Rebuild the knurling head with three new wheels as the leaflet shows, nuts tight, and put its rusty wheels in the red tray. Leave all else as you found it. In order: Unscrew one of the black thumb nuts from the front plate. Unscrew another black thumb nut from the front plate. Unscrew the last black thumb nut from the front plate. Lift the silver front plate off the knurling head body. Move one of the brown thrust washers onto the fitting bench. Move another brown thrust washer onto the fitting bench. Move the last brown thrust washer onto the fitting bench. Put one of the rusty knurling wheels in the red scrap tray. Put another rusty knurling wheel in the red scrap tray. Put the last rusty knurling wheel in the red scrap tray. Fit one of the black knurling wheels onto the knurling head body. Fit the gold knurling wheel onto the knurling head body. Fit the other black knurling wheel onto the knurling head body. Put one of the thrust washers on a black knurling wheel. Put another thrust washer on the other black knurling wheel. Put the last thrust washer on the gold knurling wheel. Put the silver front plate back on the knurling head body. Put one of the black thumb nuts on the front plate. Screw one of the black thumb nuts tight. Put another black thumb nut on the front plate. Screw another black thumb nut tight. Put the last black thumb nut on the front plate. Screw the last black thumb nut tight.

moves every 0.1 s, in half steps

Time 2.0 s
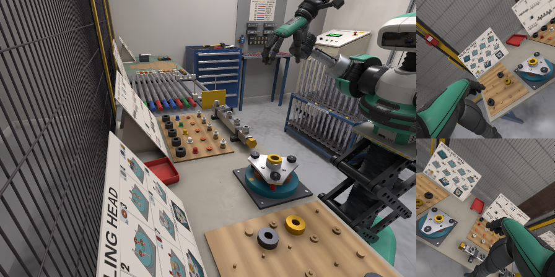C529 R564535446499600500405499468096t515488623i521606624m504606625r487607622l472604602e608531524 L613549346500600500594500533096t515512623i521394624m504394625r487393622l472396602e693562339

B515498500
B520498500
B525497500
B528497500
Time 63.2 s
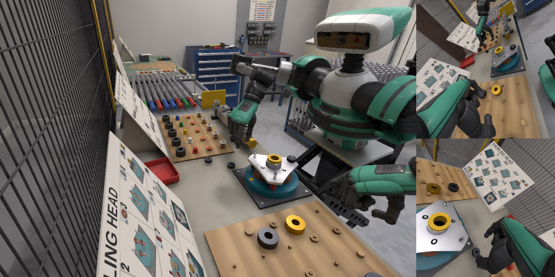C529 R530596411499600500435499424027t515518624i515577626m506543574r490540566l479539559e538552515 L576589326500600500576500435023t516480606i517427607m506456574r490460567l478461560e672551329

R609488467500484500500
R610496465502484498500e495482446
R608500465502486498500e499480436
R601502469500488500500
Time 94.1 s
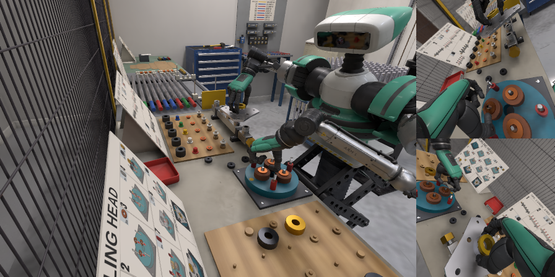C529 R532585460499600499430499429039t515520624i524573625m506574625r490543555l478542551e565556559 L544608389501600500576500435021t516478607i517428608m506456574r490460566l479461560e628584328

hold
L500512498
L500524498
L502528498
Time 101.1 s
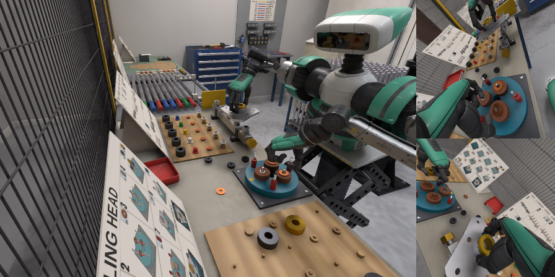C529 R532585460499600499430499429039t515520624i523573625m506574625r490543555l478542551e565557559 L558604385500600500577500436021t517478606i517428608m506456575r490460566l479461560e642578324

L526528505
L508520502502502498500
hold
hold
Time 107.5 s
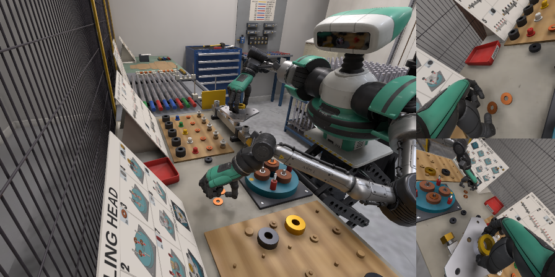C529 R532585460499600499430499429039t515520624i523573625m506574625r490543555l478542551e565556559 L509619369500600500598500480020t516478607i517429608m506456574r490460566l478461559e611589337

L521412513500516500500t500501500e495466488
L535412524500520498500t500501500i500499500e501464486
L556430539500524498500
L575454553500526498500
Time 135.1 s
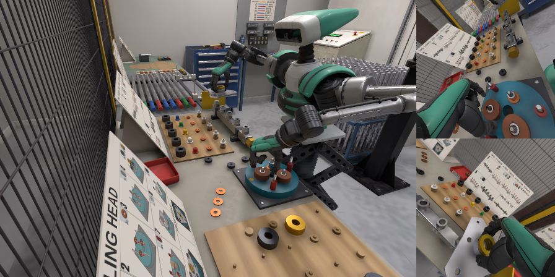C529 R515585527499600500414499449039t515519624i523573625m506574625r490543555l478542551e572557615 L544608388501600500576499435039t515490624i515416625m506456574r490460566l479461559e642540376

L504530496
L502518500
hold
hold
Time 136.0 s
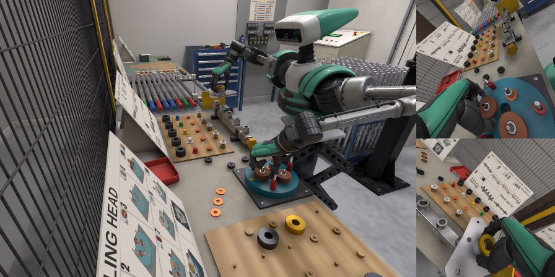C529 R515585527499600500414499449039t515519624i523573625m506574625r490543555l478542551e572557615 L544612388501600500576499435031t515485624i515421625m506456574r490460566l479461559e641541375

Lt501481497i502519497l501500497
Lm500500497r500500497
Lt502479496i502521496m500500497r500500497l501499497
Lm500500497r500500497
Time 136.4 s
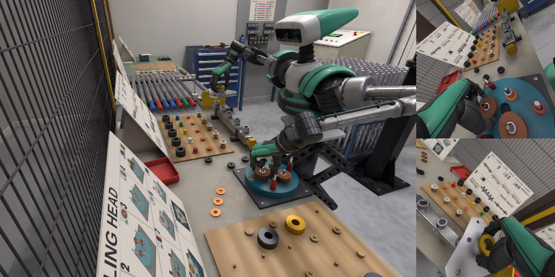C529 R515585527499600500414499449039t515519624i523573625m506574625r490543555l478542551e572557615 L544612388501600500576499435028t515482624i515423625m506456570r490460562l479461556e641541375

Lm500500497r500500497l500500498
Lm500500497r500500497l500500498
hold
L500496500m500500497r500499498l500499498
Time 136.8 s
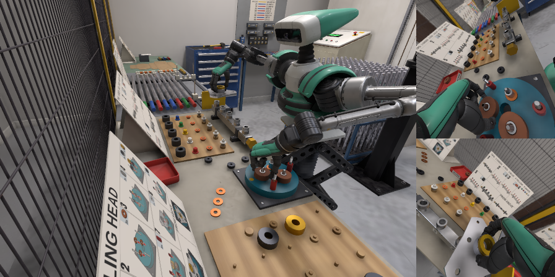C529 R515585527499600500414499449039t515519624i523573625m506574625r490543555l478542551e572557615 L544612388501600500576499435028t515483624i515424625m506456566r491460558l479460553e641541375

L500490500
L500480500
L502470500m500499498r499499499l500499499
L502464500498500500500
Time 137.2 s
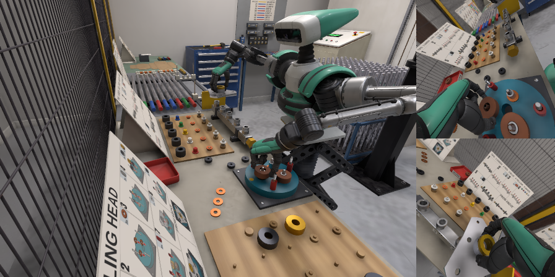C529 R515585527499600500414499449039t515519624i523573625m506574625r490543555l478542551e572557615 L544609388501600500576499435028t515483624i515424625m506456564r490459557l479459552e642540376

L502460500
L496456500500498500500r500498499
L486454499500496500500
L464460500500490500500
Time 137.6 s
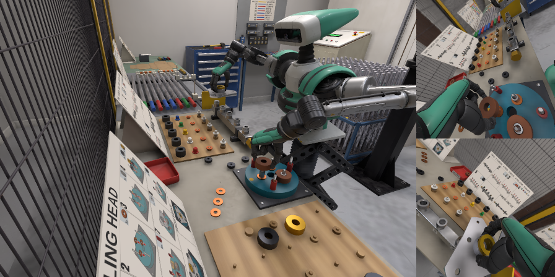C529 R515585527499600500414499449039t515519624i523573625m506574625r490543555l478542551e572557615 L543600388501600499577499436028t516483624i515424625m506455562r490457556l478459551e642540376

L436470499500484500500
L410480500500478500500
L396490499500472500500
L390494499500466502500
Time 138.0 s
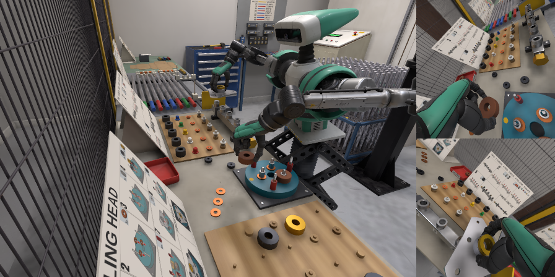C529 R515585527499600500414499449039t515519624i523573625m506574625r490543555l478542551e572557615 L527596388501600499585498447028t516483624i515424625m506455562r490457556l478459551e629542370

L388496501498464502500
L390494501498464502500
L392494499498462504500
L394494497498460504500
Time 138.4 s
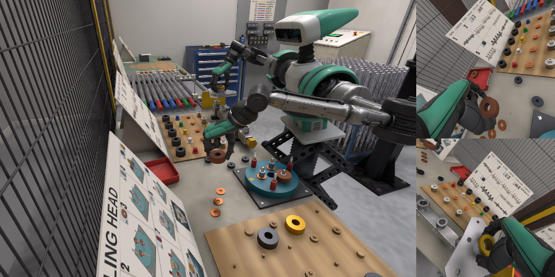C529 R515585527499600500414499449039t515519624i523573625m506574625r490543555l478542551e572557615 L505596388502600500595498470028t516483624i515424625m506455562r490457556l478459551e609558364

L396496497498458504500
L396494499498458502500
L396494499498460502500
L394492501496462502500
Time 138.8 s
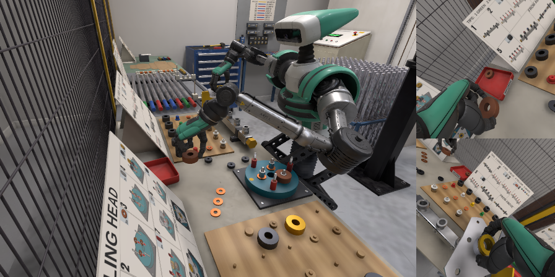C529 R515585527499600500414499449039t515519624i523573625m506574625r490543555l478542551e572557615 L485596388501600501600499498028t516483624i515424625m506455562r490457556l478459551e585579370

L392494501496462502500
L392502501496462502500
L394516501498464502500
L408540500498468504500
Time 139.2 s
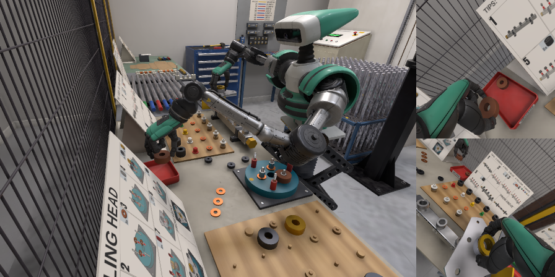C529 R515585527499600500414499449039t515519624i523573625m506574625r490543555l478542551e572557615 L463598388502600501597498523028t516483624i515424625m506455562r490457556l478459551e564581382

L432568499496472504500
L460582498496478502500t500479496e483520525
L482580499498486502500e498522510
L496562500498492502500
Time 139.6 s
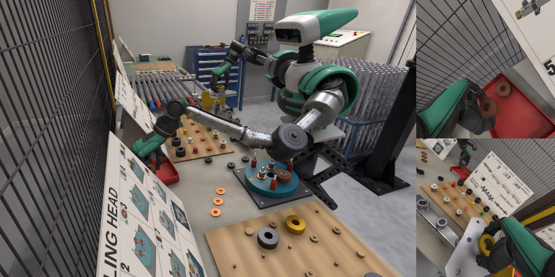C529 R515585527499600500414499449039t515519624i523573625m506574625r490543555l478542551e572557615 L453613388501600500592499538028t515483625i515424625m506455562r490457556l478459551e558584388

L500546500
Rt504534489 L500526502t500489498i501511498
L500512500t501500500i500501500
Lt500501500i500499500
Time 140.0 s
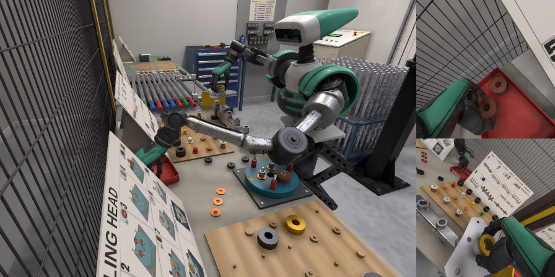C529 R515585527499600500414499449039t516519624i523573625m506574625r490543555l478542551e572557615 L453621388501600499592500539030t515484624i515423625m506455562r490457556l478459551e559587389

Lt500501500i500498500
Lt500501500i500498500
L502498500t500502500i500497500
Lt500505500i500495500m500501504r500501504l500500502
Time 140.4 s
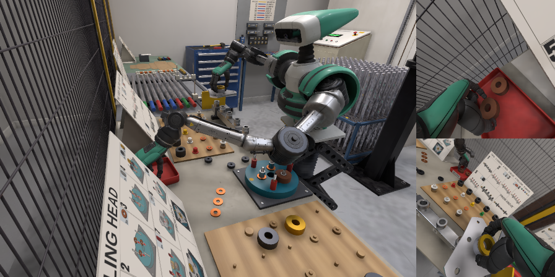C529 R515585527499600500414499449039t516519624i523573625m506574625r490543555l478542551e572557615 L453620388501600499592500539033t515486625i515421626m506455562r490457556l478459551e559587389

Lt500504500i500497500m500501506l500501503
Lm500500507r500503504l501502506
Lm500500506r500501505
Lm500500505r500501505l500500503
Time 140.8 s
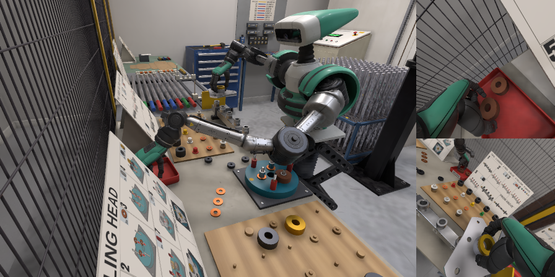C529 R515585527499600500414499449039t516519624i523573625m506574625r490543555l478542551e572557615 L453620388501600499592500539038t515489625i515418626m506456569r490460561l479460556e559587389

Lm500500504r500500504l500500502
Ll500500502
Lm500500501
Lr500500501
L500496500t500501500i500498500
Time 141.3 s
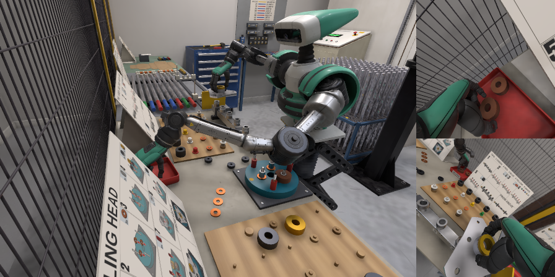C529 R515585527499600500414499449039t516519624i523573625m506574625r490543555l478542551e572557615 L453620388501600499592500539038t515490625i515417626m506456574r490460566l479460559e559587389

L502480500
L502460500500502500500
L506434500500506500500
L514420499500510500500
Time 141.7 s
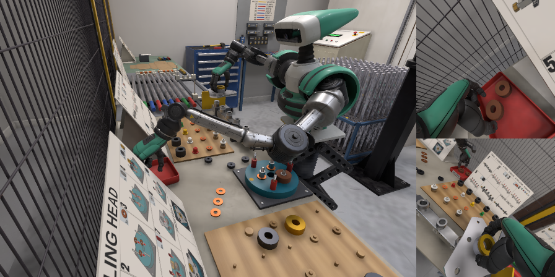C529 R515585527499600500414499449039t516519624i523573625m506574625r490543555l478542551e572557615 L454614388501600499593500538039t515490625i515416626m506456574r490460566l479460559e558585388

L538414500500516500500
L564420499500522500500
L590446498500528500500
L608474497500530498500e593494436
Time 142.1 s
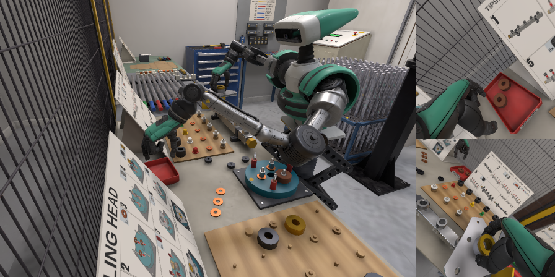C529 R515585527499600499414499449039t516519624i523573625m506574625r490543555l478542551e572557615 L464598388500600499597501525040t515490625i515416626m506456574r490460566l479460559e566582381

L616494497500532498500e609488435
L618500496500534498500e617476440
L618504498502536498500e626456446
Rt502534489 L616504499502538496500
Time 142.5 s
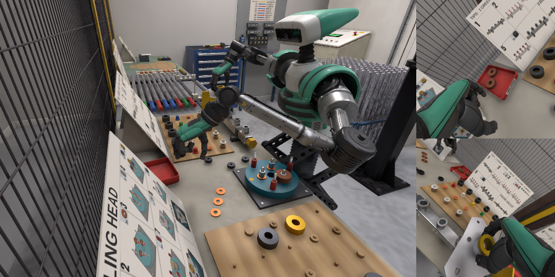C529 R515585527499600499414499449039t516519624i523573625m506574625r490543555l478542551e572556615 L490598387499600498600501499040t515490625i515416626m506456574r490460566l479460559e589577368

L612502501502538496500
L608502503502538496500e630348490
L610502503502536496500e621340516
L616500497504534498500e614376535
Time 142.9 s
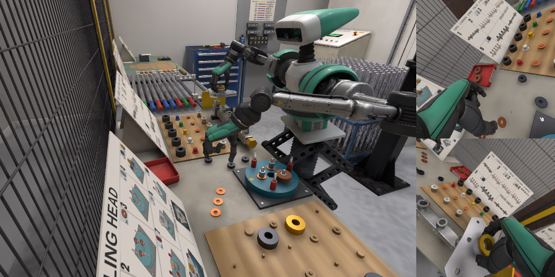C529 R515585527499600499414499449039t515519624i523573625m506574625r490543555l478542551e572556615 L512597387500600498596499473040t515490625i515416626m506456574r490460566l479460559e615550365

L616502495504534498500
L614498495504534500500
L616500495504534500500
L618502496502532498500
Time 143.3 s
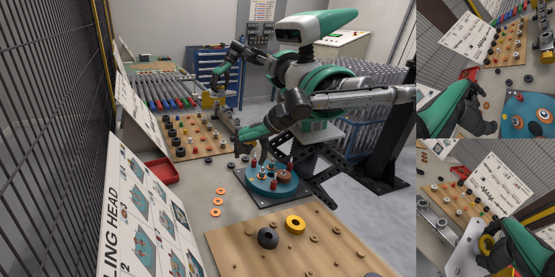C529 R515585527499600499414499449039t515519624i523573625m506574625r490543555l478542551e572557615 L534597386499600499588500452040t515490625i515416626m506456574r490460566l479460559e636539373

L616502499502530498500
L612504499502526498500
L598512497502522498500
L580522498502516498500
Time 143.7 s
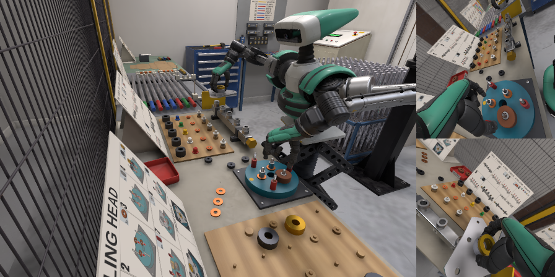C529 R515585527499600499414499449039t515519624i523573625m506574625r490543555l478542551e572557615 L555599386499600499578500438040t515490625i515416626m506456574r490460566l479460559e653540383

L552528498502510498500
L524532497
L508524500500502498500
L502512500500502498500
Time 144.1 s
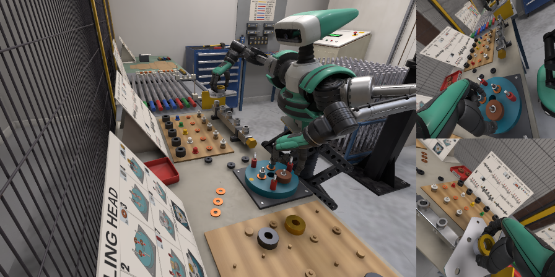C529 R515585527499600500414499449039t515519624i523573625m506574625r490543555l478542551e572557615 L560604385500600499576499435040t515490625i515416626m506456574r490460566l479460559e657541386

L500500500
L500498500
hold
L500506500
